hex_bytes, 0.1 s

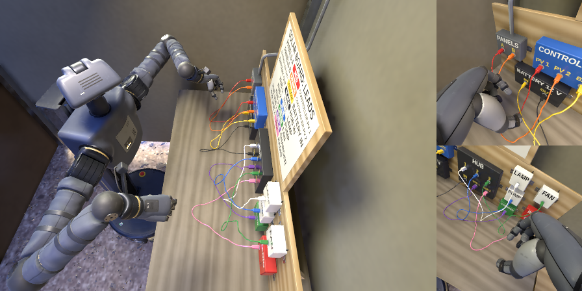R -145 754 270, -2 97 26, 100 0 7, 24, tips 15 20 125, 15 74 125, 7 43 74, -10 40 66, -21 39 60. L 42 833 878, 44 85 -28, -54 0 -84, 25, tips 15 -19 125, 16 -74 125, 6 -43 74, -9 -40 66, -22 -39 59. Base. Camera 1116, 4 83 56, 100 -5 0

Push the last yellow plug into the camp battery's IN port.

800800800800800800C1780080080080080080080080080080080080080080080083B8647DB7B37EC888BEB800800800800800800800800800800800800800800800800800800
